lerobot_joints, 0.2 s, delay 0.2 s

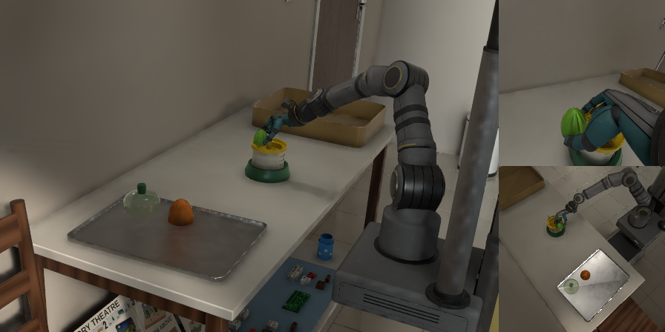R joints 66 37 33 90 32 16 -10, 564 -295 140, 48 41 -78, 64 -77 -1, 26, tips 12 12 104, 13 63 105, 5 37 53. Torso joints 458. Base. Camera -130 1354 782, 38 -85 -38, -90 -43 6
{"j1.pos": 66.1, "j2.pos": 37.3, "j3.pos": 33.2, "j4.pos": 90.1, "j5.pos": 31.9, "j6.pos": 15.8, "j7.pos": -10.4, "grip.pos": 32, "thumb_x.pos": 12.4, "thumb_y.pos": 11.8, "thumb_z.pos": 104.2, "index_x.pos": 12.9, "index_y.pos": 62.6, "index_z.pos": 105.3, "middle_x.pos": 5.5, "middle_y.pos": 37.5, "middle_z.pos": 52.9, "t1.pos": 458.0, "forward.pos": 0.0, "left.pos": 0.0, "turn_left.pos": 0.0}

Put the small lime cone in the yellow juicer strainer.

{"j1.pos": 64.4, "j2.pos": 45.1, "j3.pos": 27.2, "j4.pos": 75.0, "j5.pos": 30.7, "j6.pos": 24.8, "j7.pos": -11.6, "grip.pos": 13, "thumb_x.pos": 13.6, "thumb_y.pos": 20.0, "thumb_z.pos": 103.4, "index_x.pos": 13.7, "index_y.pos": 54.6, "index_z.pos": 104.2, "middle_x.pos": 5.5, "middle_y.pos": 37.5, "middle_z.pos": 52.8, "t1.pos": 457.6, "forward.pos": 0.0, "left.pos": 0.0, "turn_left.pos": 0.0}
